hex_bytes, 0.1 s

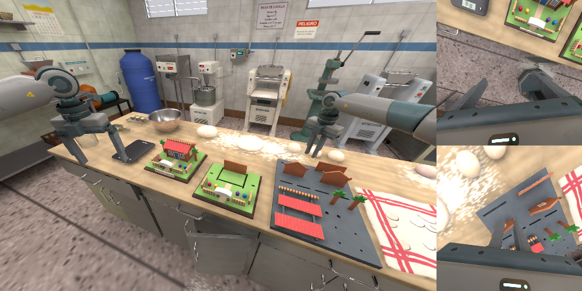R 450 437 555, 0 100 0, 47 0 -88, 24. L -410 341 397, 0 100 0, 100 0 9, 128. Base. Camera 593, 0 58 82, 100 0 0

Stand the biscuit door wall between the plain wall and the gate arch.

88A8338247F47FC8F5D01800800800800800800000800800800
